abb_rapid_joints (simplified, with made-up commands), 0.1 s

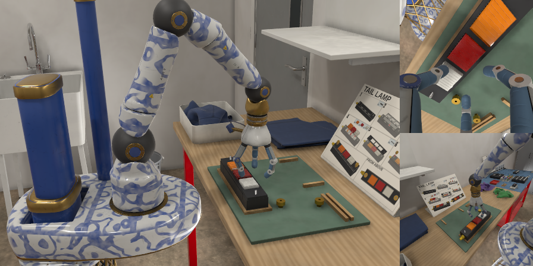R joints -11 15 11 123 -3 44 2, 394 133 90, -3 0 -100, 92 39 -2, 66, tips 0 -42 147, 35 20 147, -36 20 147. Torso joints 540. Base. Camera 243 -1056 676, -1 93 -36, 100 0 -3
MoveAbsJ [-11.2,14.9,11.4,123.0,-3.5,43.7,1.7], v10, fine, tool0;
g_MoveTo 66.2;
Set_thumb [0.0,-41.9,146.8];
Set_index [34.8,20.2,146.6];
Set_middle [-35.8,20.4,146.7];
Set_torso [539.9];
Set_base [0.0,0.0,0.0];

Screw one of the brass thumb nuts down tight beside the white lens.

MoveAbsJ [-6.1,15.7,12.0,121.3,-4.7,44.3,-13.7], v300, fine, tool0;
g_MoveTo 44.2;
Set_thumb [0.0,-29.8,146.8];
Set_index [24.7,14.2,146.6];
Set_middle [-24.8,14.3,146.7];
Set_base [0.1,0.0,0.0];
